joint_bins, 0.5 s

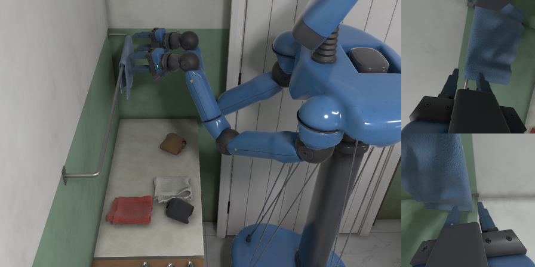R joints 17 46 123 -6 -90 -93, 651 -411 1239, 90 -38 -19, 21 0 98, 44. L joints -45 56 92 -23 -71 -73, 653 -236 1241, 91 -38 -19, -21 0 -98, 44. Torso joints 543. Base. Camera 475 1187 2014, -4 -79 -62, -100 4 2

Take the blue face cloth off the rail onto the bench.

129 129 119 129 137 129 118 130 131 117 129 136 130 118 128 128 128 128
